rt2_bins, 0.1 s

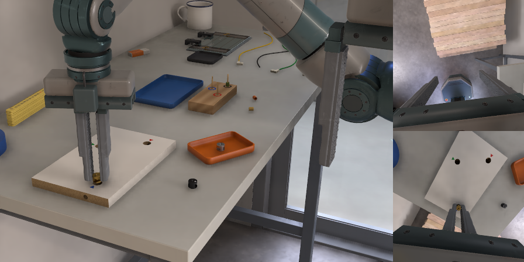R 491 -573 37, 0 0 -100, -39 92 0, 14. L 626 -117 224, 0 0 -100, 0 -100 0, 128. Camera 1144 -94 484, -82 -38 -42, -42 91 1

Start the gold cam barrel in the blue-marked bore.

0 128 128 127 128 128 128 255 128 128 128 128 128 128 0
